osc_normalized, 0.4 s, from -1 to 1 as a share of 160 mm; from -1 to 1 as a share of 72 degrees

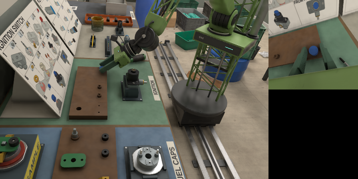R 1058 -135 30, 57 -54 -62, -68 -73 0, 39. Base. Camera 1637 496 559, -65 -48 -59, -65 75 11

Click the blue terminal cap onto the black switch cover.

[0.000, -0.001, 0.000, 0.000, 0.000, 0.000, 0.99, 0.000, 0.000, 0.000]
